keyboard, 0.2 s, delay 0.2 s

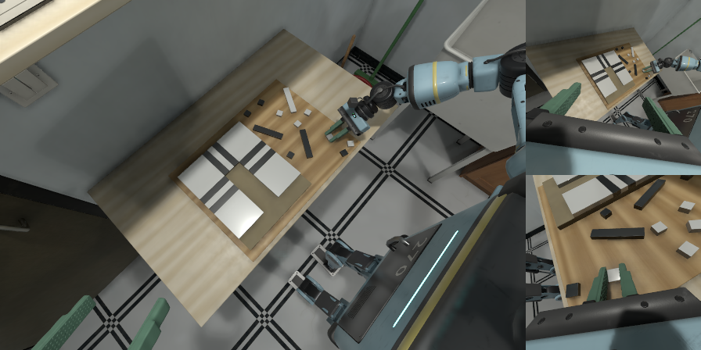R 236 780 415, -68 66 -33, -45 0 89, 21. L -191 350 -65, 16 67 73, 97 -25 1, 110. Base. Camera 806, -1 95 32, 100 1 0

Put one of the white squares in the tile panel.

R> a30 r16 s13 q2 x8
